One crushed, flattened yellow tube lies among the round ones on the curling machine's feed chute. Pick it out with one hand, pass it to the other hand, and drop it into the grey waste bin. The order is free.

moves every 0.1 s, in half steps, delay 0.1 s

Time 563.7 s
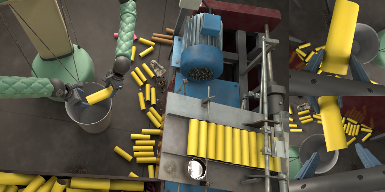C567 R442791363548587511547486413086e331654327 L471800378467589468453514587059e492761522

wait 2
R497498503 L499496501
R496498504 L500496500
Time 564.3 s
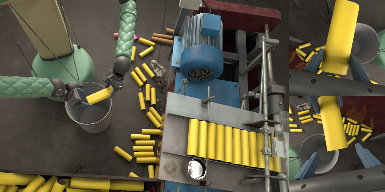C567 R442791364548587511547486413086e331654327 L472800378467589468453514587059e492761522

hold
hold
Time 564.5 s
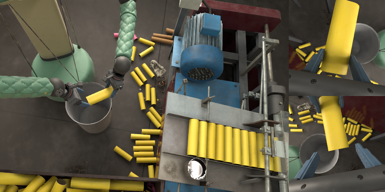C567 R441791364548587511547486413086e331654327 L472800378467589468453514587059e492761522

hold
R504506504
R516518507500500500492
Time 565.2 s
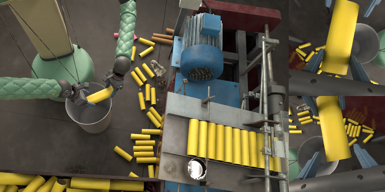C567 R450800366548587512547486413078e340662330 L472800378467589468453514587059e492761522

R517520508500502500500e531518511
R507510507e527512509
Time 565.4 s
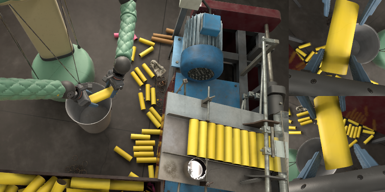C567 R452803367548587512547487413078e342665331 L472800378467589468453514587059e492762522

R502500504e521498507
Re517498505
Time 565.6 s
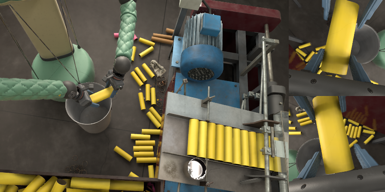C567 R453803367548587512546486412078e342665331 L472800378467589468453514587059e492761522

hold
R497498500500500500478
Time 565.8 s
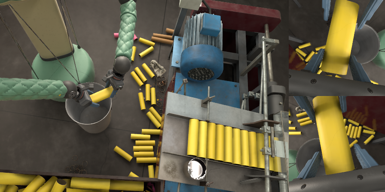C567 R453803367548587512546486412078e342666331 L472800378467589468453514587059e492761522

hold
hold
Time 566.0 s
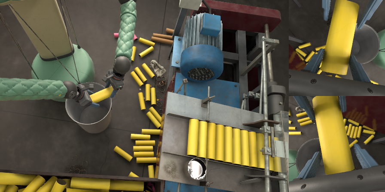C567 R453804367548587512546487412063e342666331 L472800378467589468453514587059e492762522

hold
hold
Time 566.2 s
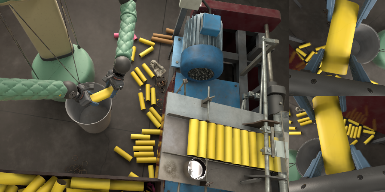C567 R453804367548587512546487412059e342666331 L472800378467589468453514587059e492762522

hold
hold
hold
R496496502
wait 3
L499498501499500499525
hold
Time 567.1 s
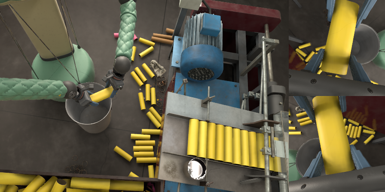C567 R453803367548587512546486412059e342666331 L472800378467589468453514587059e492762522

hold
hold
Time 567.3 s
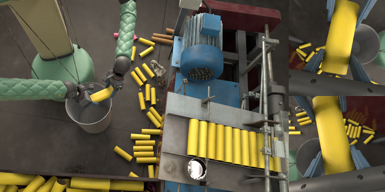C567 R453803367548587512546486412059e342666331 L472800378467589467453514587080e492762522

L499496501500500500500
hold
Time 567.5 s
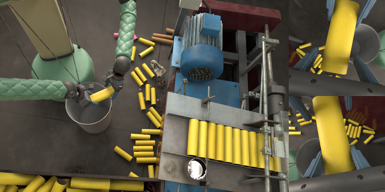C567 R453803367548587512546487412059e342665331 L472800378467589467453514587084e492762522

R497506503 L500494503
R493518502 L506490506
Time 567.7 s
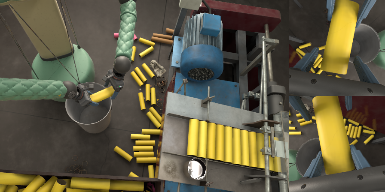C567 R453803367548587512546486412059e342666331 L472800378467589468453514587084e492761522

R486542506500502500500 L517484514
R476566510501504501500e492568509 L529474522
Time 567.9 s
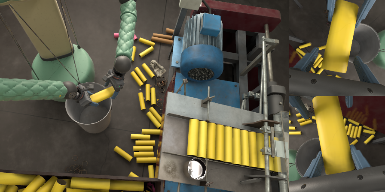C567 R452806367548587512546486412059e342670331 L473799379467589467453514587084e493761523

R468586519504506501500 L537468527
R464594526504508501500 L545464532
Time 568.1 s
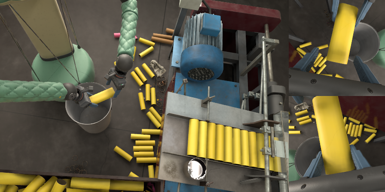C567 R449815368547587512545488411059e339679332 L477796381467588467453515587084e496758526

R460596533503508503500 L543466530
R457594536503510503500e469606526 L536468526
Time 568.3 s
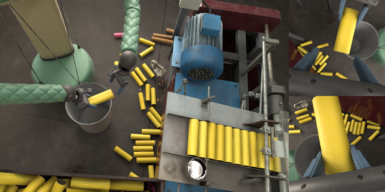C567 R446825371547588512542490410059e336690334 L482793385467589467453514587084e499755529

R456596541503510503500e462608531 L527474521
R456590541504510501500 L516484512
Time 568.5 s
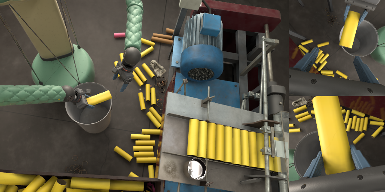C567 R441836375546588511539491408059e330702337 L485790387467588467453514587084e501753531

R456592541503510503500 L510490507
R458594541503510503500
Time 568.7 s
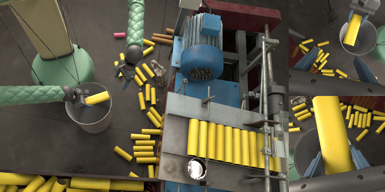C567 R437846379545588511536493407059e326712341 L487789388467588467453514587084e501753532

R461592540503510503500e480588547
R461594540504510501500e480586550
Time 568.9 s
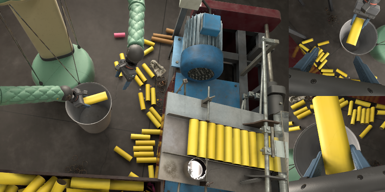C567 R433856383545589511533495406059e323721346 L487789388467588467453514587084e501752532

R464596538504510501500e488582553
R467600535503508503500e498578557
